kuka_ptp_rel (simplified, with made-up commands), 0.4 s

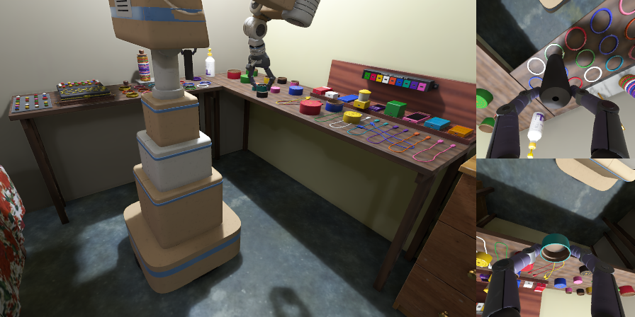R joints 69 32 -87 123 -84 -39 67, 346 -173 877, 32 12 -94, -33 94 0, 43, tips 0 -30 146, 0 29 147. L joints 111 72 -121 116 -78 -9 101, 318 471 937, 9 13 -99, -85 53 -1, 42, tips 0 30 146, 0 -29 146. Torso joints 548. Base. Camera -379 -1010 1142, 51 70 -49, 82 -58 3

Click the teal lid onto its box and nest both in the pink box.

R: PTP_REL {A1 0.01, A2 -0.11, A3 -0.08, A4 0.17, A5 -0.16, A6 -0.12, A7 0.35}
R: GRIP(27.8)
L: PTP_REL {A1 0.15, A2 0.15, A3 0.07, A4 0.38, A5 -0.19, A6 -0.02, A7 0.24}
L: GRIP(27.8)
SET_base({forward 74.7, left 0.4, turn_left 0.67})
